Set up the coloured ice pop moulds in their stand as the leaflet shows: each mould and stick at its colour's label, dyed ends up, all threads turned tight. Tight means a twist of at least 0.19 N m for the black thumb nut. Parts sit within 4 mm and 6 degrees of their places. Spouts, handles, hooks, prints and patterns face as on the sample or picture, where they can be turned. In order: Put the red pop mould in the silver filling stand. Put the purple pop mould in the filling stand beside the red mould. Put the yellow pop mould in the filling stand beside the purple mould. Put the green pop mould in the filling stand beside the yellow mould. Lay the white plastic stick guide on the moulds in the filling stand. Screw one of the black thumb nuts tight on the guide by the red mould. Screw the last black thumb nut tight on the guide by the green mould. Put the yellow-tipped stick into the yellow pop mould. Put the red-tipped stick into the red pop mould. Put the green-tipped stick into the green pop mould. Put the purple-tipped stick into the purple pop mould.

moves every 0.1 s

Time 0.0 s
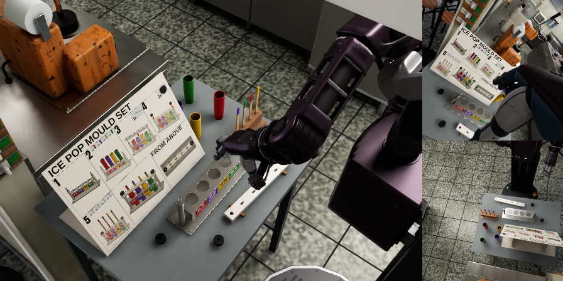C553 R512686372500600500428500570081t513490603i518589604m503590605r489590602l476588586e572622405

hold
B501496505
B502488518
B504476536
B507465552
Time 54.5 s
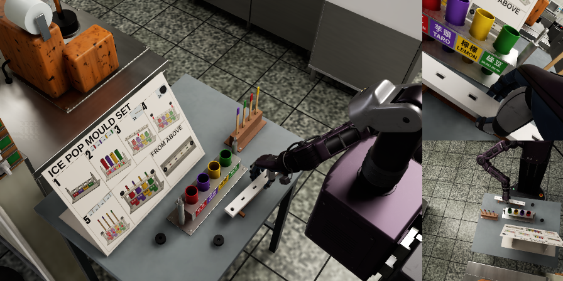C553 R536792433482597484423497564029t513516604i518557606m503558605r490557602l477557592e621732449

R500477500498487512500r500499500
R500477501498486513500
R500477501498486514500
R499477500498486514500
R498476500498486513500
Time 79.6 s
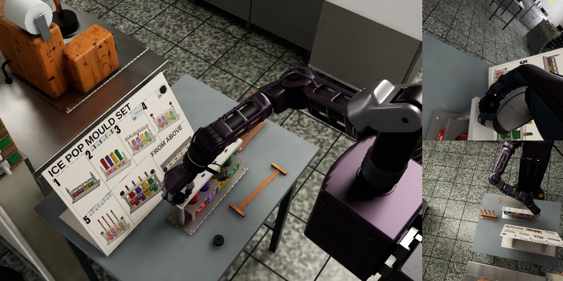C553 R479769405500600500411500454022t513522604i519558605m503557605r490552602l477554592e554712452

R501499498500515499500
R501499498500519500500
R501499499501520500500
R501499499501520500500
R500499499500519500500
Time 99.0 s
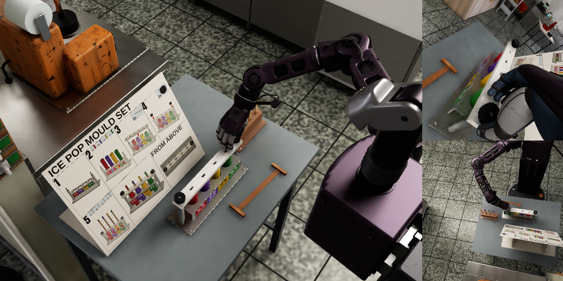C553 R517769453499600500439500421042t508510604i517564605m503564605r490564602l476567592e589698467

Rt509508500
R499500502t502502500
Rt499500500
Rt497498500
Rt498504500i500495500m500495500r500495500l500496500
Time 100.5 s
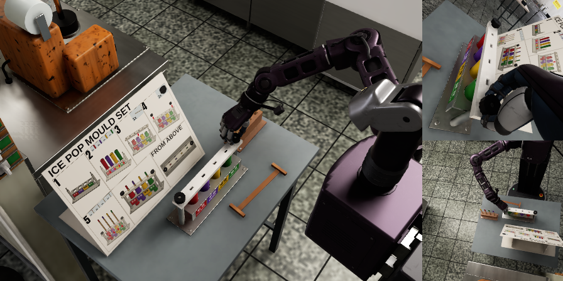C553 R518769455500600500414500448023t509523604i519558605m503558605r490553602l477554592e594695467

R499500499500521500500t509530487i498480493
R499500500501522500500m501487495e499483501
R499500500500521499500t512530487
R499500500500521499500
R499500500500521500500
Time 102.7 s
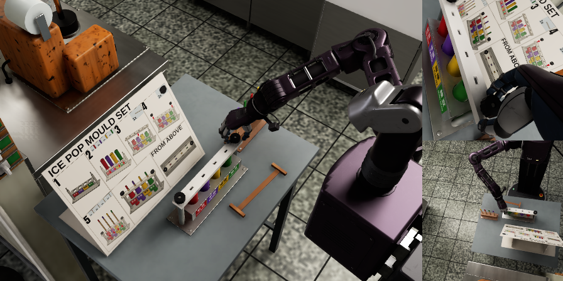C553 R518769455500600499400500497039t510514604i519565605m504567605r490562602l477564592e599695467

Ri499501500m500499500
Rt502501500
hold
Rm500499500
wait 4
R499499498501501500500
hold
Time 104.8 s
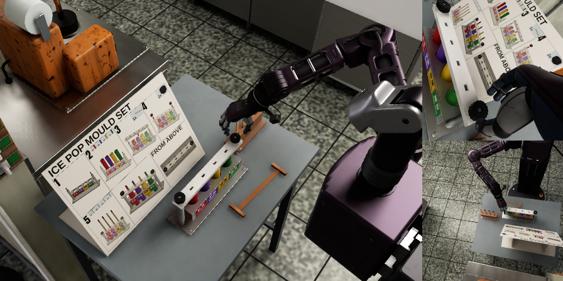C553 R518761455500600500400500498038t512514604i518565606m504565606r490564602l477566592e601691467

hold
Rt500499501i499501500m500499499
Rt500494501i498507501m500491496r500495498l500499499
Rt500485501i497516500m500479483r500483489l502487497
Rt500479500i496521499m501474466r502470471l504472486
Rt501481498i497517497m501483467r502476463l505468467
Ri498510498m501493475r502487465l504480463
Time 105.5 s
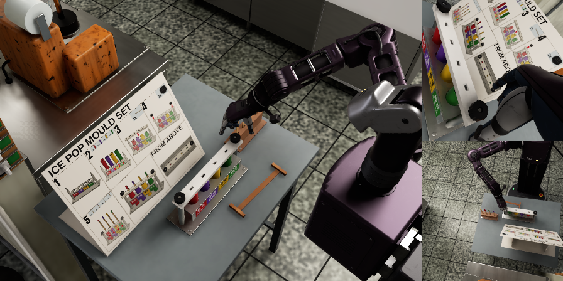C553 R518761455500600500400500498055t512494605i514585605m505538575r491536576l481539578e601691467

Rl501494475
Rm501499494l500500490
Rr500500498
Rr500500499l500500498
R501498502499501500500t499516501i499488501l500500497
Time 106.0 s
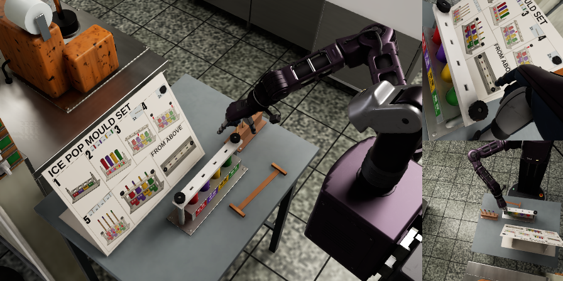C553 R518761455500600500400500498060t513490603i513589604m506537563r492534556l482532552e601691467

R503494508496504500500
R507490515492507500500t500515501i500486501
R510487521488509501500t500512500i500487500
R512485526486511501500t500514500i500487500
R513485528485512502500t500513500i500488500
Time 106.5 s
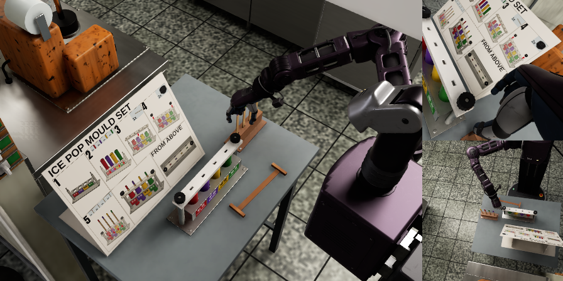C553 R521757463498599484401500511028t512512605i513568605m506537562r492534556l482532550e607689467

R514485528485512503500t500510500i500488500
R515486528485512503500t500502500i500494500
R515487528485512503500t501506498i501491498m500500499r500500499l500501499
R515488528485512504500t500503500i500496500m499500500r500500499l500501500
R516490528485512505500t501509498i501491498m500500499
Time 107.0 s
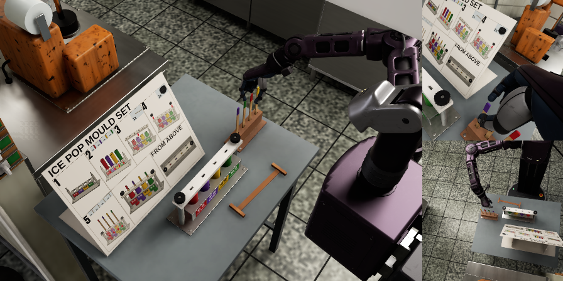C553 R529749478487591460405500532011t513523604i513555604m505537562r492534555l482533549e616692465

R516492528486512506500t502519494i503482494m500500498r500500498l500500498
R517495529487512506500t500503500i500498500m500500501r500500501l501500500e508506497
R517499529487512506500t501510497i501492497m500500499r500500499l501500499e504506498
R517504528487512507500t499490503i498511504m500500502r500500502l500500501e501512499
R517508527487512508500m500500501r500500501e500519498
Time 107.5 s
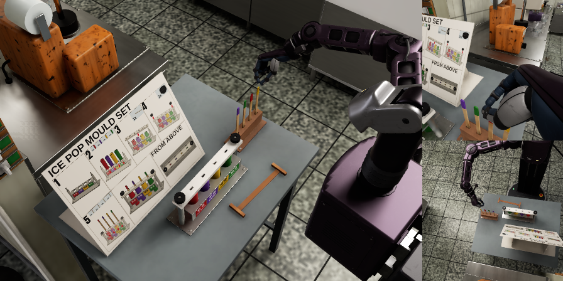C553 R537747493467576445414500551000t514533602i514546602m505537561r492534554l482533549e619696464

R516513525488512508500e499524497
R515518522488511509500e495527497
R511520515490510508500e494526498
R506518508493508506500e495521498
R502513502496505504500
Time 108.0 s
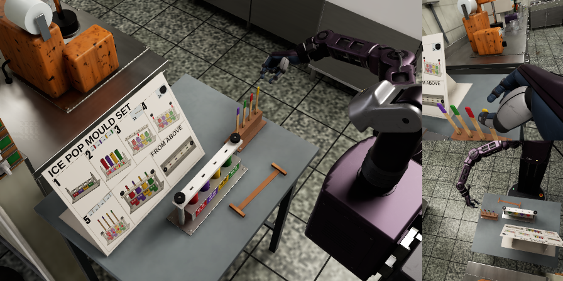C553 R542755502448560439424500565009t513524604i513555606m505537563r492534556l482533550e617708462

R501506500498503502500
hold
hold
hold
R493502496
R487505494500499500500e493509499
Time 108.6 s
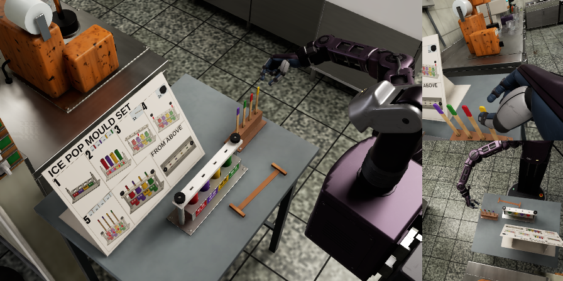C553 R542757503445557440426500568009t513524604i513555606m505537563r492534556l482533550e616709462

R484510493e489514499
R486514494t500504500i500494500e489515498
R491514496e490513498
R497512498t499504500i500494500e493511498
R500507499t500504500i501493500e496508498
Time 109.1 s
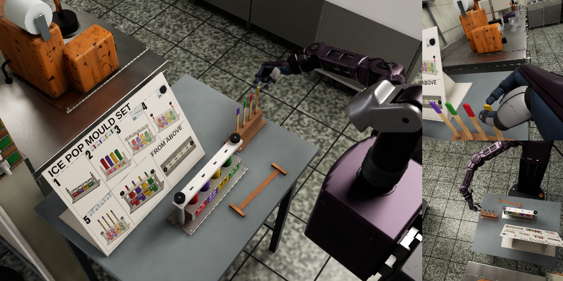C553 R537764501445557439426500567003t513527604i513550606m505536563r492534556l482533550e612716461

Rt500504500i501494500e498505499
Rt500504500i501493499
Rt500504500
hold
Rt500503499i500495499m500500499r500500499
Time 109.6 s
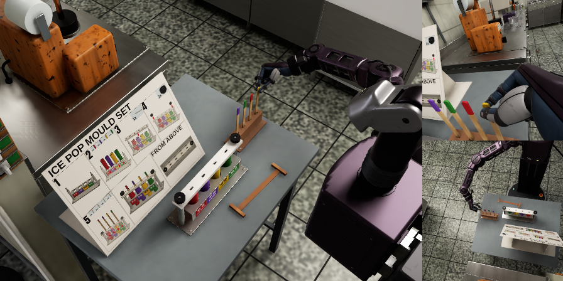C553 R537764501445557439426500567000t513531605i514544606m505536563r492534556l482533550e611717461

Rm500500498r500500498l501500499
R500494498
R500483498m500500498l500500498e508495501
R500470496e515491500
R500458492i500497499r500501499l500500499e521486499
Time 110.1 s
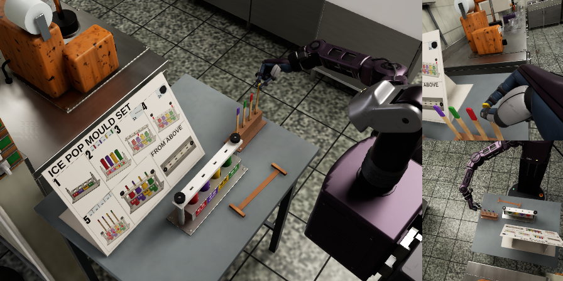C553 R537759501445557439426500567000t513530604i514543605m505537560r492533554l482533548e615715461

R500452484
R498452473
R494456464
R490459460500499500500
R485462458
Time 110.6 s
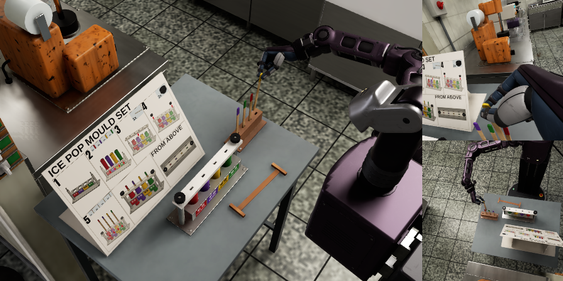C553 R535736487445558439426500567000t513531604i514543605m505537560r492534553l482533548e629703459

R480466457
R476470455
R472476455
R469481454
R467487454
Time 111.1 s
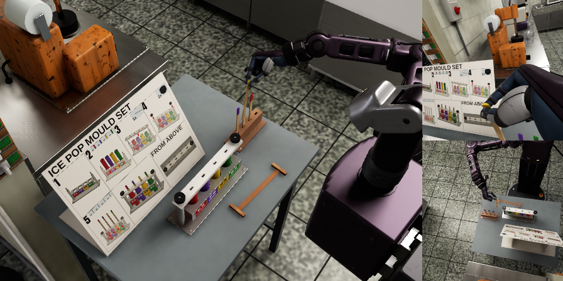C553 R523722465446558439425500566000t513531604i514543605m505537560r492534553l482533548e629698459

R466494454499501500500e477500510
R466500454
R468507454
R471514456
R477518463
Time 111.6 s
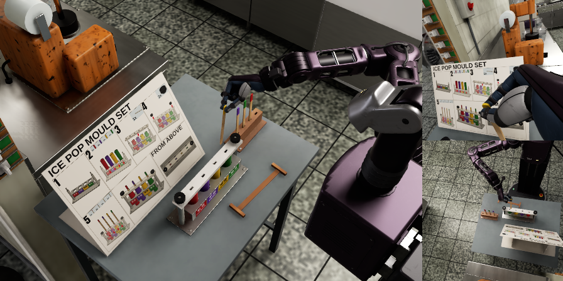C553 R508722445446557439425500567000t513531604i514543605m505537560r492534553l482533548e614702464

R486520476
R493516487
R498509494
hold
hold
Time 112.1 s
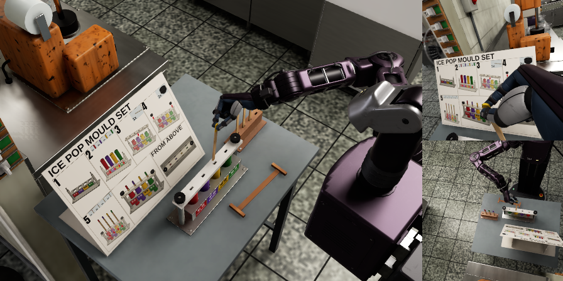C553 R503730436445557439426500567000t513531604i514543605m505537560r492534553l482533548e609709464

hold
R498502501499500497500
R497504502497499496500
R498504501498499497500
R499505500
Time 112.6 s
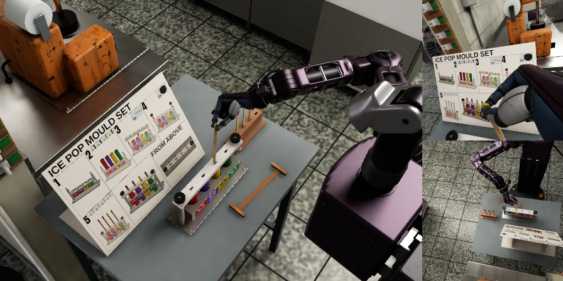C553 R502731437448557437425505566000t513531604i514543605m505537560r492534553l482533548e608708464

R500507498500500499500
R500509498
hold
hold
hold
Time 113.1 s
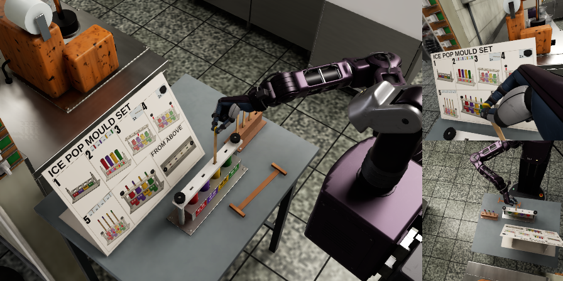C553 R502734436448558437425505566000t513531604i514543605m505537560r492534553l482533548e608709464

R500500499
R500502499
R500511499
R499522498500501500500
R499532498
R500537498501501500500
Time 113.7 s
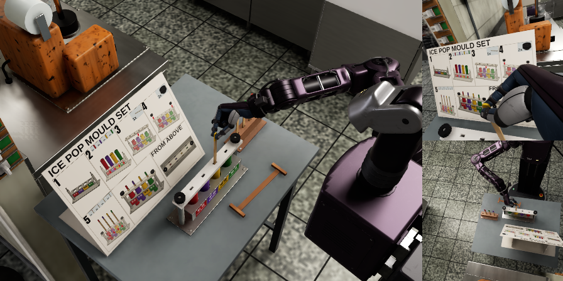C553 R502742436448558437426506567000t513531604i514543605m505537560r492534553l482533548e608714462

R500539499
R500540499
R500534499e499514494
R500527499e499511495
R500519499e499508496
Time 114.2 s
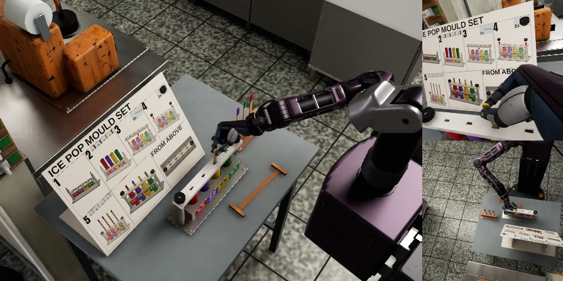C553 R502760436447558438426505567000t513531604i514543605m505537560r492534553l482533548e608722459

R500514499e500507497
Re500503498
R499502499
hold
R500501499
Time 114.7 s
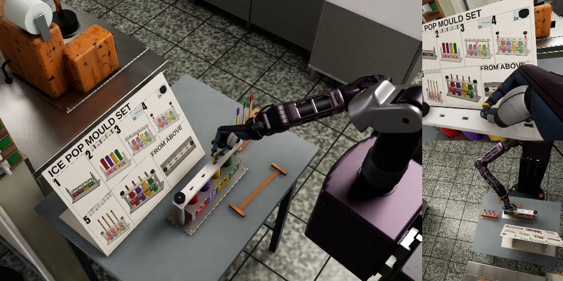C553 R502763436447558438426505567000t513531604i514543605m505537560r492534553l482533548e607724458

hold
Rt500501500i500498500
Rt499500500i500501500
Rt500498500i500502500
Rt500496500i499505500
Rt500493500i498512500m500500501r500500501l500500501
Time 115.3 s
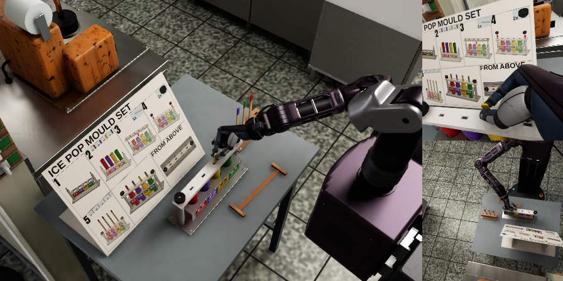C553 R502764437447558438426505567000t513527605i514543605m505537560r492534553l482533548e608724458

Rt500493500i498515499
Rt500498500i499509499m500500502r500500502
Rt500501500l500500501
Ri500500501l500500501
Rm500500501l500500501
Ri500499500
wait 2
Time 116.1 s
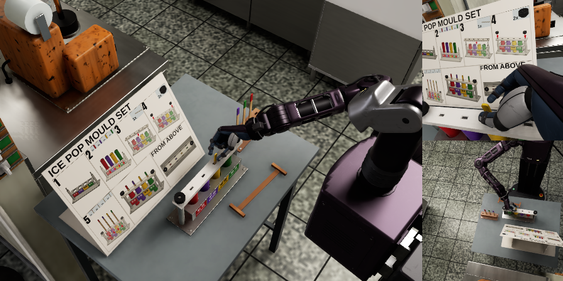C553 R502764436447558438426505567008t513525605i513554605m505536562r492534555l482533549e608724458

R501489500
R503478504t500499500i500501500
R510472517
R517472529501500500500
R522476536i500501500
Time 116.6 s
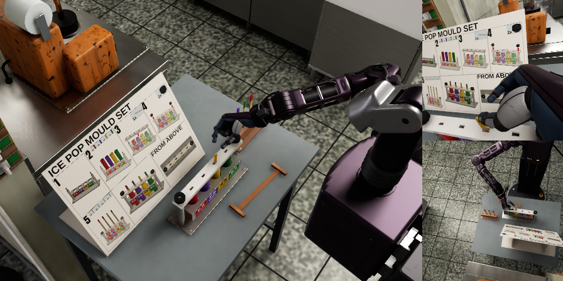C553 R506754443447559438426505567009t513524605i513554605m505537563r492534555l482533550e612714461

R523482538501500500500
R522487537502500499500
R520490536
R519493533502500500500
R522496536502500500500
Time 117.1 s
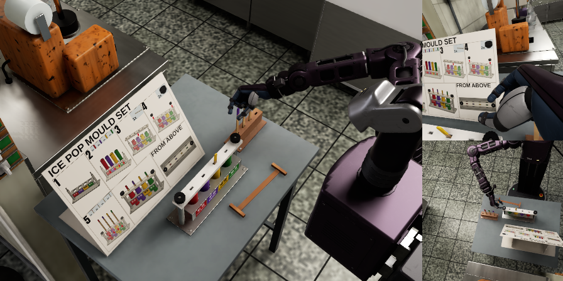C553 R517748462447561440427503568010t513524605i513555605m505537563r492534555l482533550e620701462

R526498541502499500500
R528500545502499500500
R528504546502499500500
R527510545503500500500
R525515543
